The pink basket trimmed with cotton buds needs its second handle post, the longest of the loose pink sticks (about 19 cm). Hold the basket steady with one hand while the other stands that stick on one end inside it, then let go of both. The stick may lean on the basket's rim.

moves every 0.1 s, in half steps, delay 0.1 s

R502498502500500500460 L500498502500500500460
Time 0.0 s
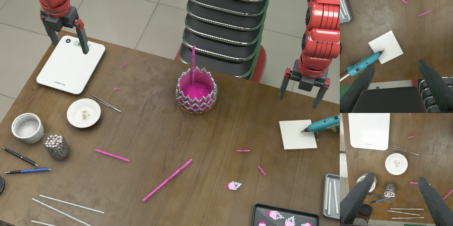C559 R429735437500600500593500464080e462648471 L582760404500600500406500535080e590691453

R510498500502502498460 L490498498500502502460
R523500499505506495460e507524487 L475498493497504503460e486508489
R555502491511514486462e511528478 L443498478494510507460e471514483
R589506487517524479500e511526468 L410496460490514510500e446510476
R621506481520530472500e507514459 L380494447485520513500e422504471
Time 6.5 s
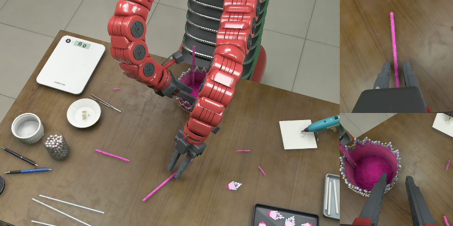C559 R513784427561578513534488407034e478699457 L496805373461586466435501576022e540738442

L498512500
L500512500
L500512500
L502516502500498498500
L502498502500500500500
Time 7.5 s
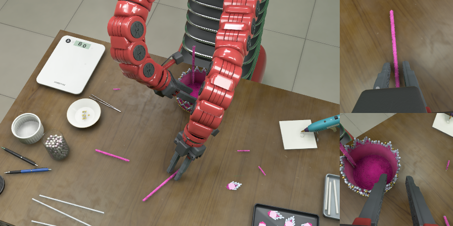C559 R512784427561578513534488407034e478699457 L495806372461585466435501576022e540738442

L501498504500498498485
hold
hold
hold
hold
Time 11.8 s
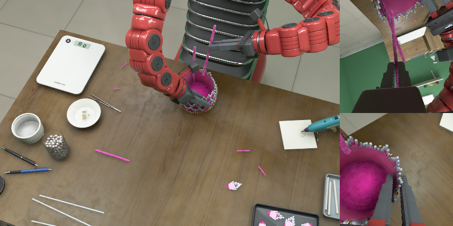C559 R523798429561578513534488407012e486709456 L525759452419547534452478415006e609746465

L498582502509498486500
L501570506506500489500
L502558509504500493500
L503540507
L503526505
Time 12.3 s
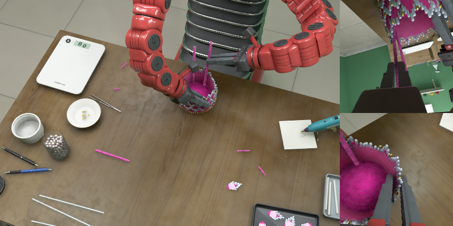C559 R523798429561578513534488407012e486709456 L525774452422550537451486414006e606751466

L501512504
hold
R500498502500500500500
hold
hold
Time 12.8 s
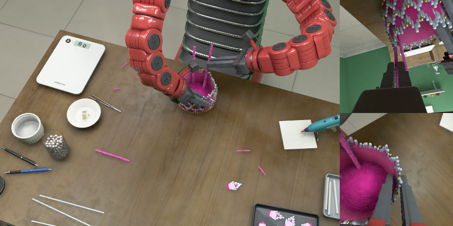C559 R523798429561578512534487407012e485709456 L525777453422551537451486414006e606753467

hold
L500500502500500498530
hold
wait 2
L500496502
hold
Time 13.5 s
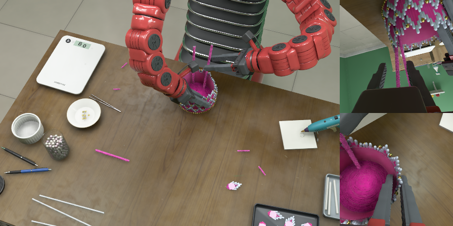C559 R523798429561578512534488407012e485709456 L525778453422551537451487414036e606753467

R500498502500500500520
hold
hold
hold
R494492501 L504494501
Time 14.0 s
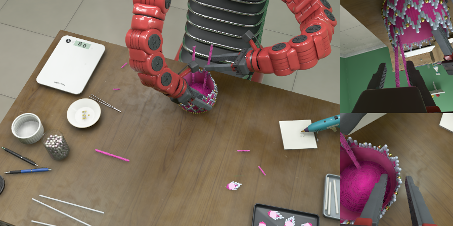C559 R524798429561578512534488407032e486709456 L525777453422551537451487414036e606753467

R488482499 L513490497
R474466498 L527480489
R458446495 L545468479
R442430494 L559458472498496502500
R429420495 L569450466495490503500
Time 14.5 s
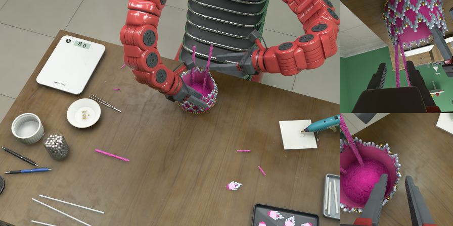C559 R518790427561578512534487407032e481703456 L532773450422551536451487414036e609750466

R421420497 L569450466491484502500
R416422500502500498500 L567450463487478503500
R415430504502498498528 L561452466485476505524
R418444509502498498500 L556454469487476505500
R432460512 L546460475489482504500
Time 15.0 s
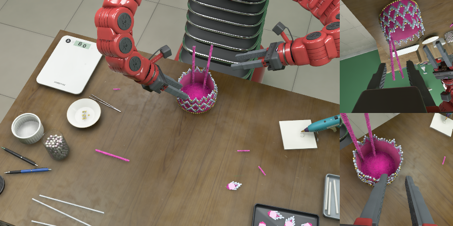C559 R501775427561578513534488407040e471695459 L545764442417551520464478409040e621743471

R448474511 L534470483493488503500
R467484509e485510505 L521480490e511506496
Re493512503 Le504512493
hold
hold
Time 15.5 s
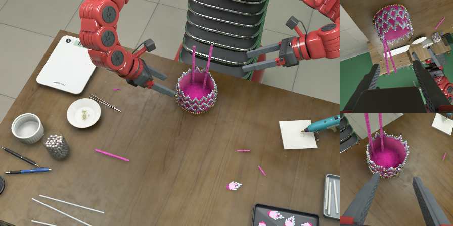C559 R494772428562577514535488407060e467694460 L550760439415551514470475408060e625743473

hold
hold
hold
hold
hold
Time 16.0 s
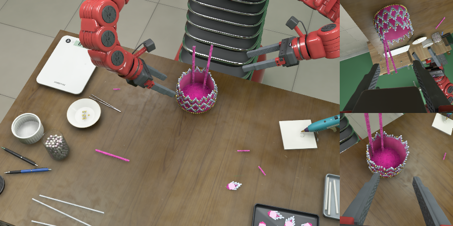C559 R494772428562577514535488407060e467695460 L550760439415551514470475408060e625743472

hold
hold
hold
hold
hold
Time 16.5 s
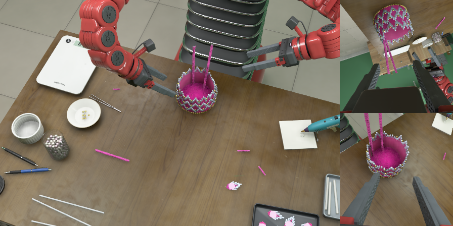C559 R494772428562577514535488407060e467695460 L550760439415551514470475408060e625743472

done
